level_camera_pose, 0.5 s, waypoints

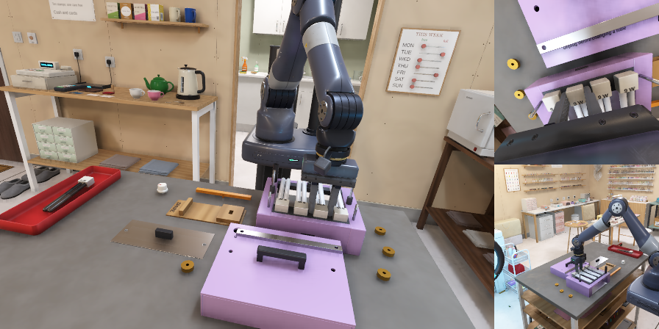R 189 330 545, 0 100 1, -98 0 19, 30. Base. Camera 1290, 2 39 92, 100 -6 0
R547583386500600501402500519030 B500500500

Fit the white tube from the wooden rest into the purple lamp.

R547585386500600501402500519023
